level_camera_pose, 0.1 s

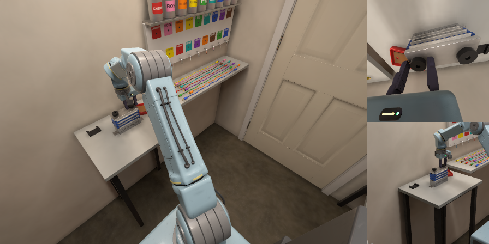R -273 515 645, 0 100 0, -72 0 -69, 38. Base. Camera 635, 0 69 72, 100 0 0
R432629411500600500428500431038 B500500500

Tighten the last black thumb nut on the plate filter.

R434629410500600500467500405038
